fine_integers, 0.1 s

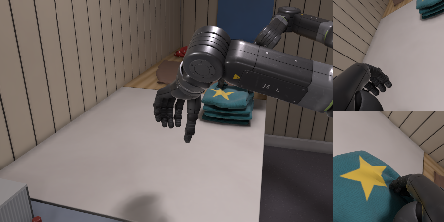R 451 -233 96, -2 0 -100, 98 -21 -2, 96, tips 15 -12 123, 21 105 124, 4 107 126, -13 107 122, -28 103 103. L 630 325 183, 8 -3 -100, -43 90 -6, 52, tips 15 -14 124, 21 -80 125, 4 -80 125, -13 -80 122, -28 -83 109. Base. Camera 597 944 479, 10 -92 -38, -99 -10 -1
45143,-23260,9601,-24277,-19671,238,9600,1463,-1210,12284,2070,10550,12365,438,10652,12551,-1259,10714,12181,-2805,10302,10301,63040,32465,18312,-6825,29915,-760,5178,1539,-1351,12441,2076,-8022,12514,391,-8035,12522,-1257,-8040,12183,-2801,-8298,10886,0,0,0

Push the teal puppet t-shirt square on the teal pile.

44724,-23142,9601,-24228,-19635,309,9600,1464,-1240,12341,2072,10535,12369,471,10591,12556,-1260,10716,12186,-2828,10432,10212,63035,32462,18315,-6825,29908,-773,5215,1544,-1328,12440,2073,-8041,12515,395,-8007,12521,-1254,-8058,12186,-2795,-8316,10883,0,0,1
